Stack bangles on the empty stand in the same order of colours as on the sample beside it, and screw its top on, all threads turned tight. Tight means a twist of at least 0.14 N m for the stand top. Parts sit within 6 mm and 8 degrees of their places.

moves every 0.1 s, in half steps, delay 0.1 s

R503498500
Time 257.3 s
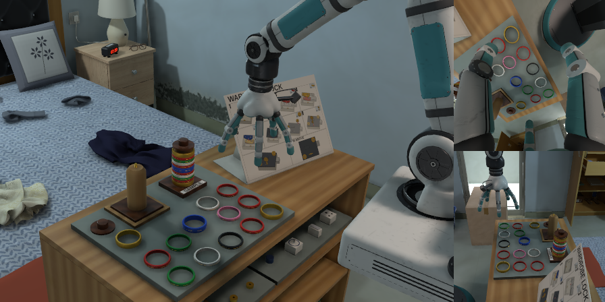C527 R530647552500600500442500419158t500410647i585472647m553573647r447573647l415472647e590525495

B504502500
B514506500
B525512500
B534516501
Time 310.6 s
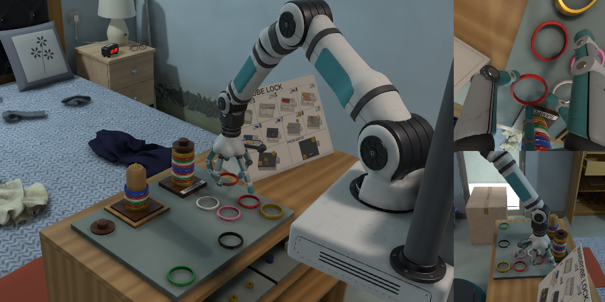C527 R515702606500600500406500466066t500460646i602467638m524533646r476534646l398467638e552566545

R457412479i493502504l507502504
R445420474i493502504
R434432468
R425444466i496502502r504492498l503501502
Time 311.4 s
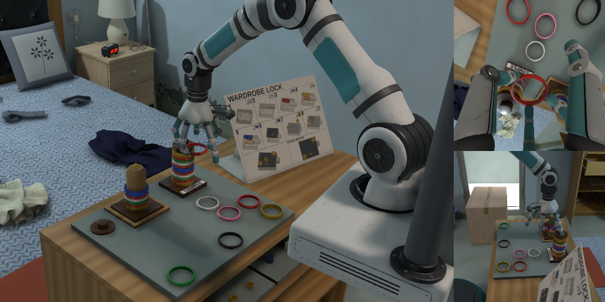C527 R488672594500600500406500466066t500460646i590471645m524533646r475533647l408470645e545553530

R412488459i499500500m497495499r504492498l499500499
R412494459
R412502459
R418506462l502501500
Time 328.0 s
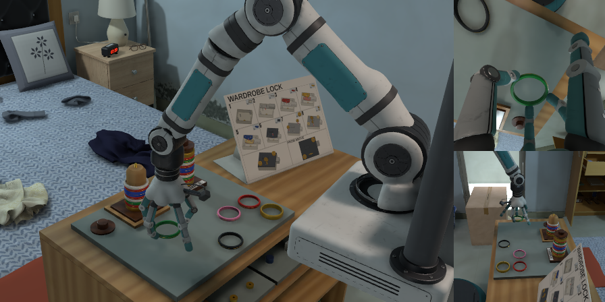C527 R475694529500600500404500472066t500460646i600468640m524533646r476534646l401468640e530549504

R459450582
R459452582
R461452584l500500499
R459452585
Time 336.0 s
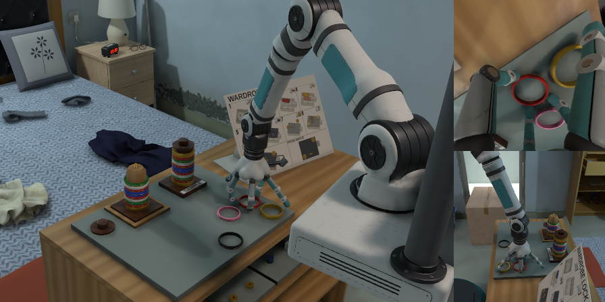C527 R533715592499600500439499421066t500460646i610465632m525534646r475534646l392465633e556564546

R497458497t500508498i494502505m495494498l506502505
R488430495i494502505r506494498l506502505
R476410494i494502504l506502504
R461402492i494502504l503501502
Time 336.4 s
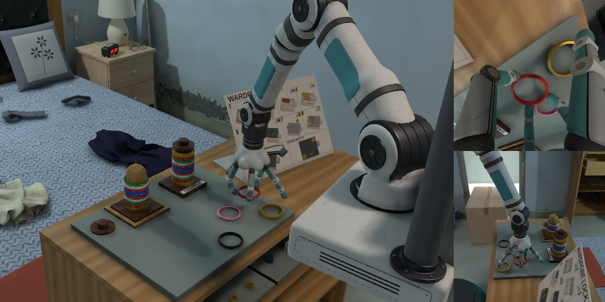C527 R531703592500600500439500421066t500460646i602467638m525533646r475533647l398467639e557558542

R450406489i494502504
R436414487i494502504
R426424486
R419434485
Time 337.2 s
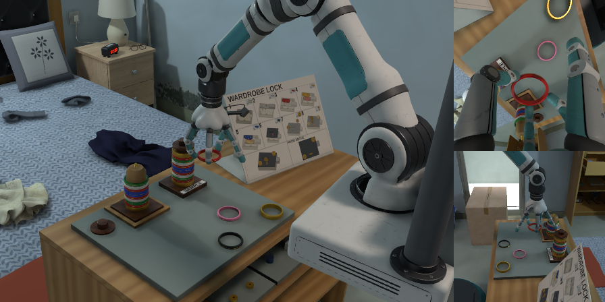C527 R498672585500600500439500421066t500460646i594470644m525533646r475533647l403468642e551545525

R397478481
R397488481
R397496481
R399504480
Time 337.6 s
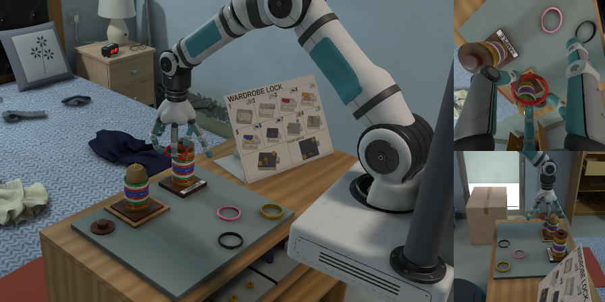C527 R474668581500600500439500421066t500460646i594470644m525533646r475533647l403468642e541551523

R403510481
R419518485
R437522488
R462520494
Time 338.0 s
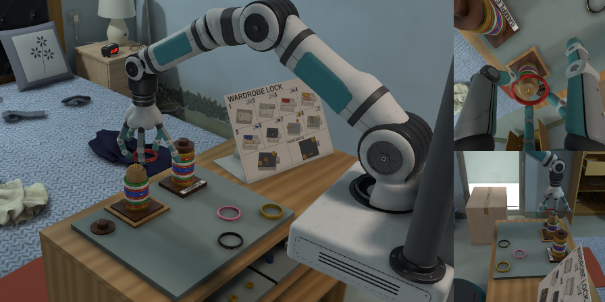C527 R454671577500600500439500421066t500460646i594470644m525533646r475533647l403468642e530563523

R481516496
R496508499
hold
Ri500500499r505493498
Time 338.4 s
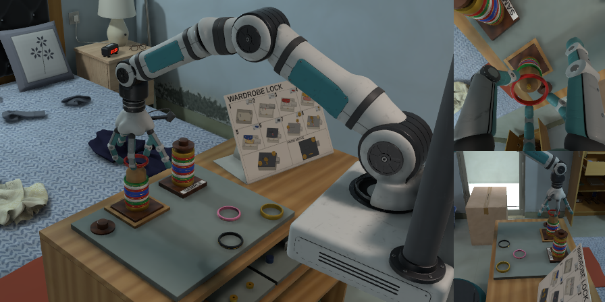C527 R450675577500600500439500421066t500460646i594470644m525533646r475533647l403468642e526569523

R503498500
Ri499500500
Ri496501502
hold
R504498501
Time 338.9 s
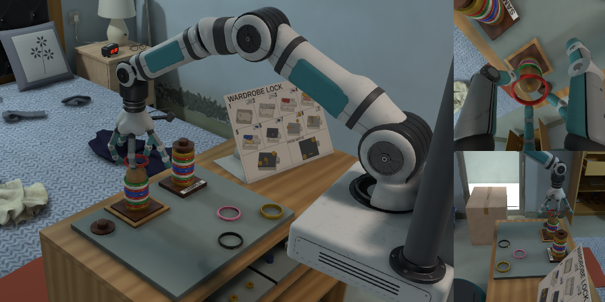C527 R450675577500600500439500421066t500460646i592470644m525533646r475533647l403468642e526569523

hold
hold
hold
R501512501
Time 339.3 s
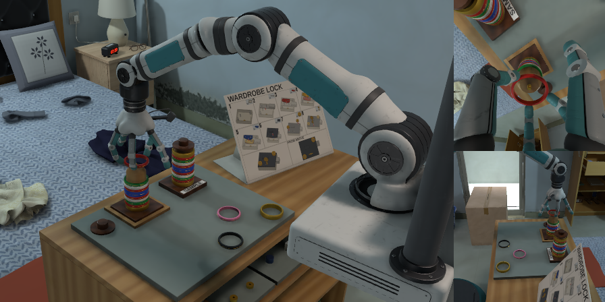C527 R450675577500600500439500421066t500460646i589471645m525533646r475533647l403468642e526569523

R500526500
R500536500
R503540500
R503538500
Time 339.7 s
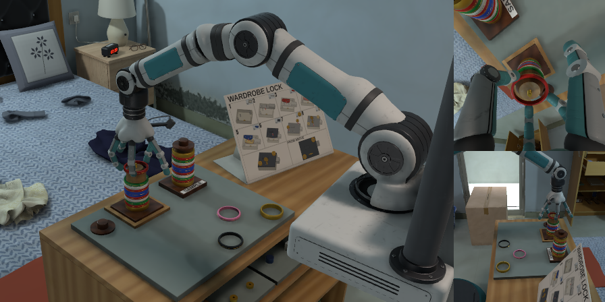C527 R449681577500600500439500421066t500460646i589471645m525533646r475533647l403468642e525572524

R503530500
R503516500
hold
hold
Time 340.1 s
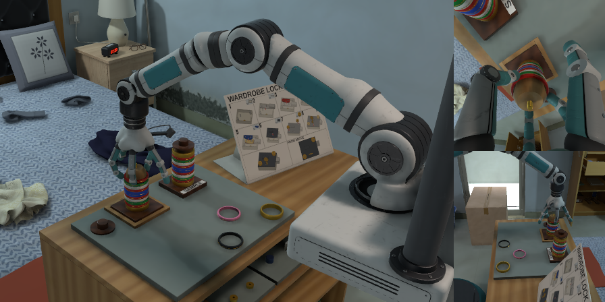C527 R449687577500600500439500421066t500460646i589471645m525533646r475533647l403468642e523576525

hold
Rt500506498m496496499r504495498l498499499
R503500500t500502500m499499500r501498500l499500500
Rt500499500m500501500r500501500
Rr500501500l501500501
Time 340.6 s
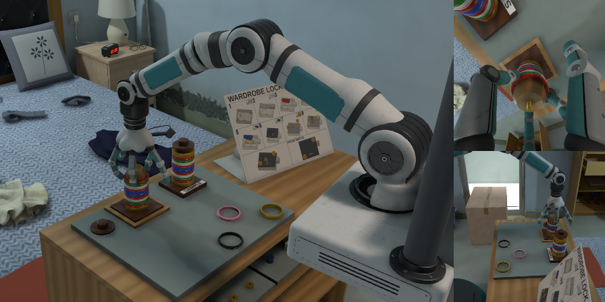C527 R450687577500600500439500421067t500459646i589471645m525534647r475533647l402468642e523576525

Rt500499500m501501500r500501500
R503494500r499501500
R503478500t500497500i502499499m502502500r498503500l498500499
R506458500t500493500i509497495m503505500r496505500l494498496
R526438502t500490500i513496492m505508500r495508500l489497492
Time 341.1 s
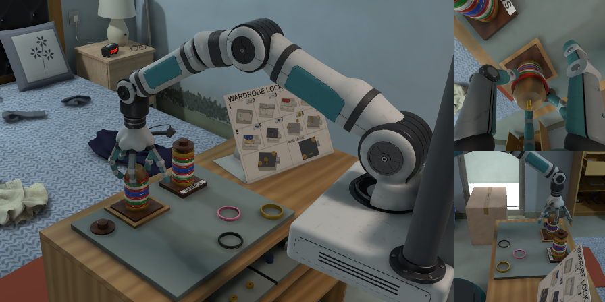C527 R450686577500600500439500421071t500458646i589471645m526535647r474535647l403468642e524575525

R551428501t500490500i513496492m505508500r495507500
R579442500i513496491l495499496
R599466502i511496492l496499496
R608486504i508497493l495498495
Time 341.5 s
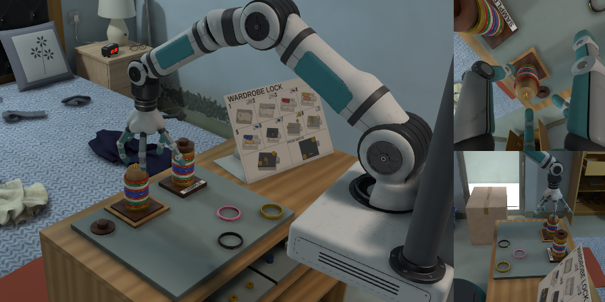C527 R460673577499600500439500421091t500446646i604466636m532543647r468543647l394466635e531560523

R609500503l494498494
R608512502i503499497
R606520500
R605526502
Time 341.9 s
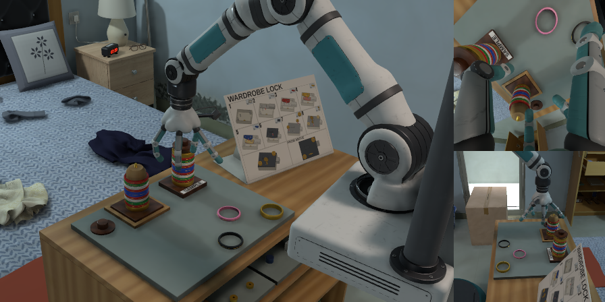C527 R483672578499600500439500421093t500445646i610464632m532544647r468543647l389464630e543548522

R603530500
R602534502
R599538502
R599544502
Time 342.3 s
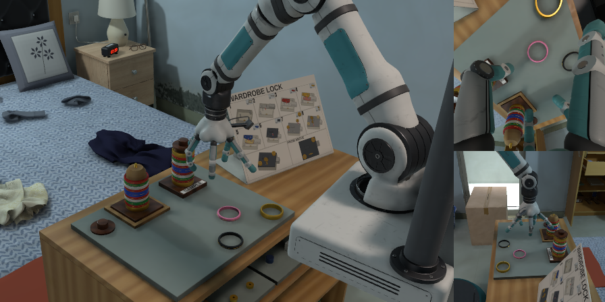C527 R506679578499600500439500421093t500445646i612464630m532544647r468543647l388464629e552543524

R598548501
R595550501
R592554501
R588558500
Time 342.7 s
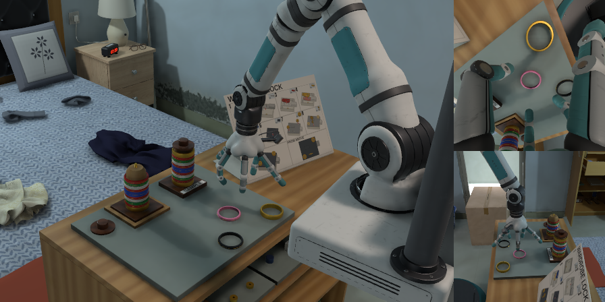C527 R527690578499600500439499421093t500445646i612464630m532544647r468543647l388464629e559544529

R582558500
R568556500
R550548500
R530536497
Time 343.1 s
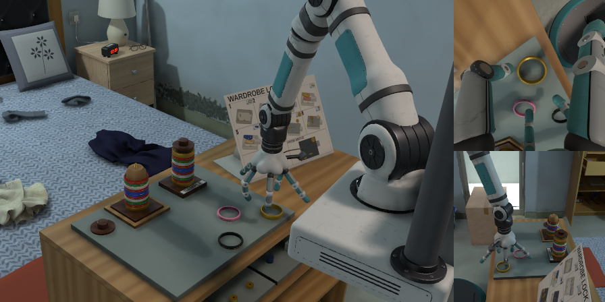C527 R545703579499600500439499421093t500445646i612464630m532544647r468543647l388464629e564549538

R515524498
hold
R501500499
hold
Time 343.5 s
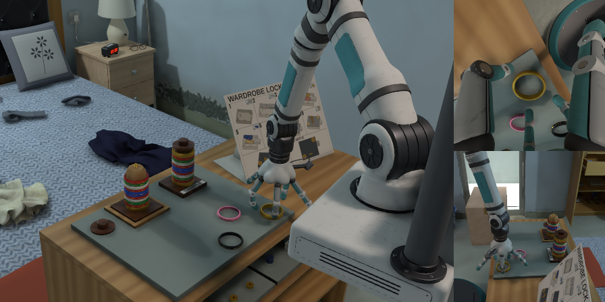C527 R549709579500600500439500421093t500445646i612464630m532544647r468543647l388464629e565553542

hold
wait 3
R500498497
hold
hold
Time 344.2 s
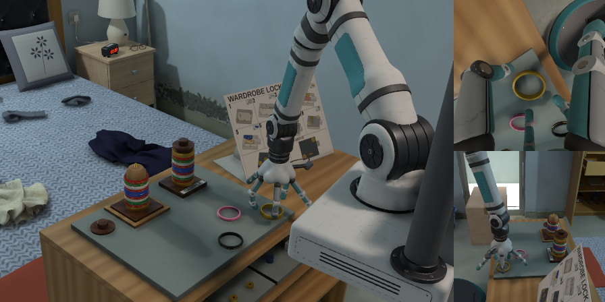C527 R549709579500600500439500421093t500445646i612464630m532544647r468543647l388464629e565553542

hold
R500516500t500503500i501500499m498497500r503497500
R500532500t500507500m496494500r505494500
R501528499t500510500m494492500r506492500
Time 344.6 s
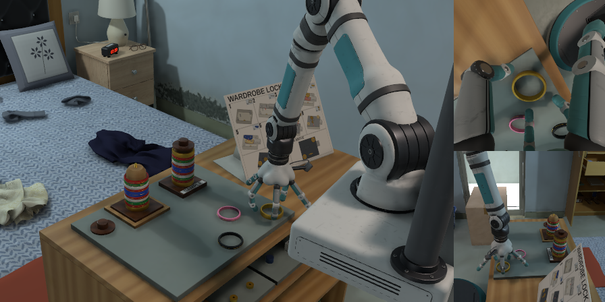C527 R549712578500600500439500421090t500447646i611464631m531543647r469542647l388464629e564554542

R501516499t500511500m493491500r507491500
Rt500511500m493491500r504495500
Rt500505500m496496500r504495500
Rt500501500m499499500
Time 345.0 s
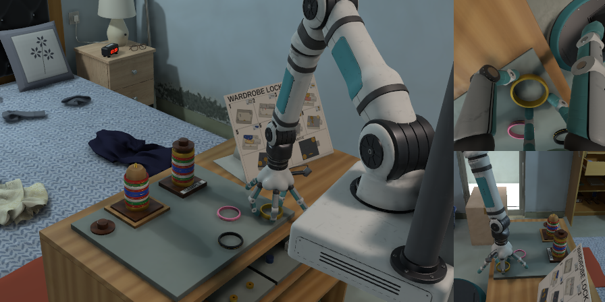C527 R549715578499600500439499421070t500459647i610464631m525534647r473536647l388464629e563557545

R503500500t500499500r504495500
R499484499t500501499r501499499
R493466499t500506499m497496499r502497499l500500501
R474442498t500510497i499500501m495493498r503496498l502501502
R455426499t500511497i495502504m495492497r504494498l506502505
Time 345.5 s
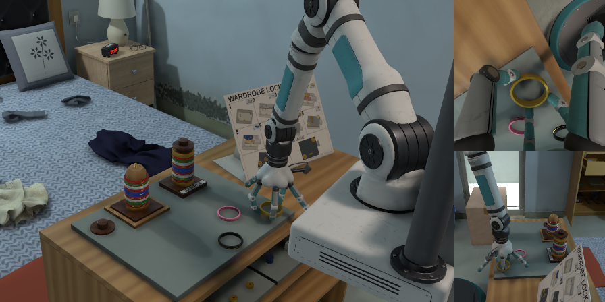C527 R548711579500600500439500421068t500459647i610464631m525534647r475534647l387463629e563554543

R438422497t500509497i493502506r504493498l506502505
R426428497i493502505l506502505
R419436499i494502505m496492498r504494498l506502505
R416442499i495502504l506502505
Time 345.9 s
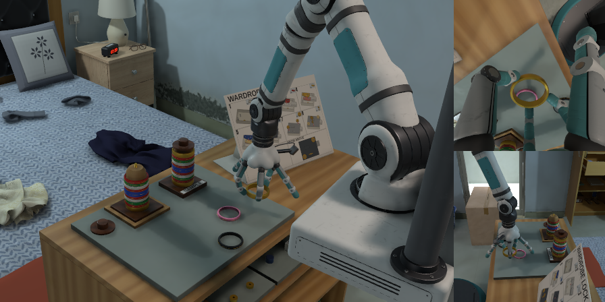C527 R535695578500600500439500421066t500461646i604466637m524534646r475534647l393466634e560545532

R414448496i495502504l506502504
R411452496i498501501l506502504
R408456499l507502504
R407460498l507502504
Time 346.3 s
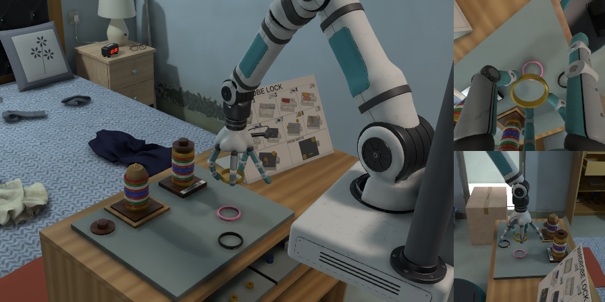C527 R515684578500600500439500421066t500460646i599468641m524534646r476534646l401468640e555543525

R405466496i503499498l507502504
R404470498m496492498l506502503
R402474499
R404478498
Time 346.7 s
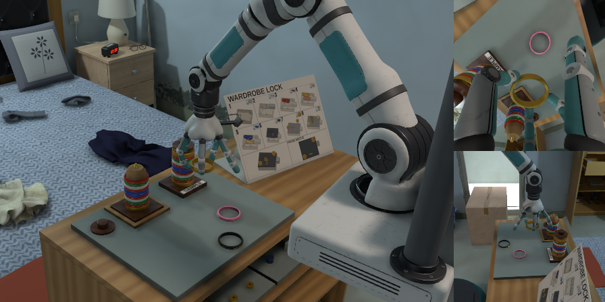C527 R493676577500600500439500421066t500460646i596469643m524533646r476534646l408470644e547546523

R401482498
R401484498
R404490498
R408496499
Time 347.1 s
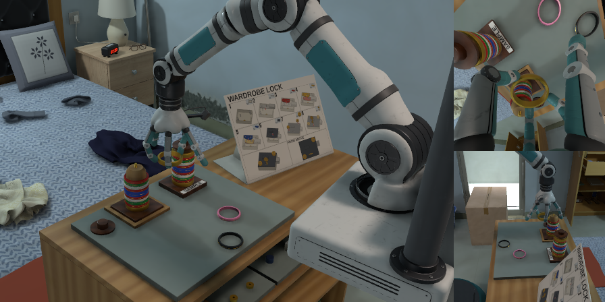C527 R471672577500600500439500421066t500460646i597469642m525533646r476534646l410471645e537554522

R421504497
R439508498
R462510500
R482510499
